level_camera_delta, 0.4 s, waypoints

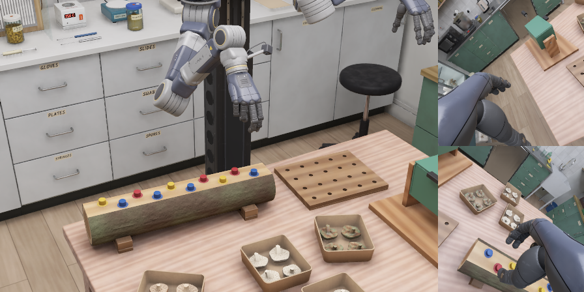R 79 802 1489, 0 100 0, 35 0 -94, 45, tips 15 16 125, 24 76 125, 6 77 125, -10 40 66, -21 39 59. L 582 679 1829, 0 100 0, -47 0 88, 96, tips 15 12 123, 21 -106 124, 4 -106 125, -13 -107 122, -28 -104 102. Base. Camera 1915, 0 51 86, 100 1 0

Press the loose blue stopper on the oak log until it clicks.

done
